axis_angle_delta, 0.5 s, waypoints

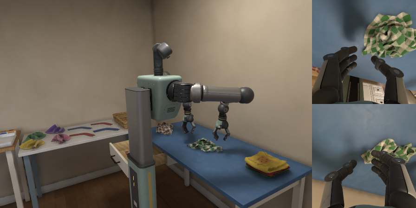R 500 -134 969, 3 10 -100, -55 83 7, 36, tips 0 -27 145, 23 26 147, 0 26 147, -23 26 147. L 418 139 962, -2 -11 -99, 36 -93 10, 34, tips 0 27 145, 23 -25 147, 0 -25 147, -23 -25 147. Base. Camera -647 -1148 1559, 49 84 -21, 86 -51 -5

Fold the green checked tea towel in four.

right position: 2.0 2.1 -1.9; rotation: -0.13 0.14 -0.98 14.5; gripper: 3.4; thumb: 0.0 0.0 0.0; ring: 0.0 -0.1 0.0
left position: -0.8 -1.2 -2.0; rotation: 0.11 -0.13 -0.99 18.8; gripper: 3.2; thumb: 0.0 0.0 0.0; index: 0.0 0.1 0.0; middle: 0.0 0.1 0.0; ring: 0.0 0.0 0.0
